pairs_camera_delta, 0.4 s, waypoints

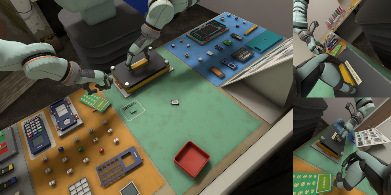R -148 -20 566, 8 59 80, 94 -32 14, 11, tips 14 22 91, 15 56 92, 5 37 62. L -28 -129 653, 8 59 80, 81 -50 29, 69, tips 13 1 105, 18 -80 106, 4 -80 105. Base. Camera 500, -9 -59 -80

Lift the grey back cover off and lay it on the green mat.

R: position x=+0 y=+0 z=+0 grip=+1 thumb thumb_x=+0 thumb_y=+0 thumb_z=+0 index index_x=-1 index_y=+0 index_z=+0 middle middle_x=+0 middle_y=+0 middle_z=-1 | L: position x=+0 y=-6 z=-7 grip=-15 thumb thumb_x=+1 thumb_y=-28 thumb_z=-1 index index_x=+0 index_y=+14 index_z=+1 middle middle_x=+0 middle_y=+13 middle_z=-1 | base forward=+0 left=+0 turn_left=+0.0
